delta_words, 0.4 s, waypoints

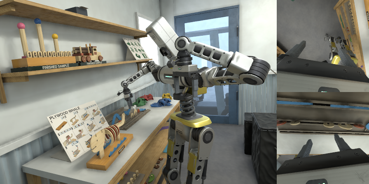R -107 416 1629, 17 98 -2, 13 0 99, 74. L 193 163 797, 0 100 0, -42 0 91, 110. Base. Camera 553, -2 18 98, 100 9 0

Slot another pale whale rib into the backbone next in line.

R right 30 down 38 away 107 cw 16 tipright 2 L right 0 B500500500
